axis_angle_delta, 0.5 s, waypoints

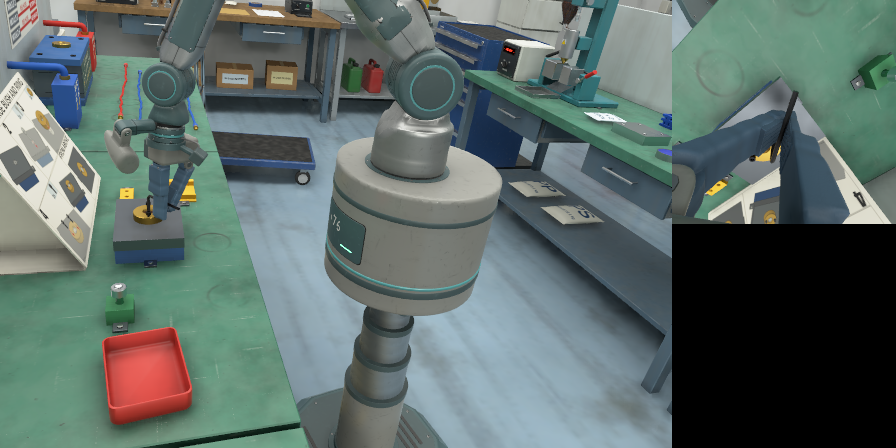R 493 -137 106, 9 5 -99, 90 42 11, 0. Camera 677 834 620, -45 -76 -47, -88 45 12

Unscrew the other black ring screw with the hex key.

position: 0.3 0.2 0.2; rotation: -0.61 0.40 -0.69 5.8
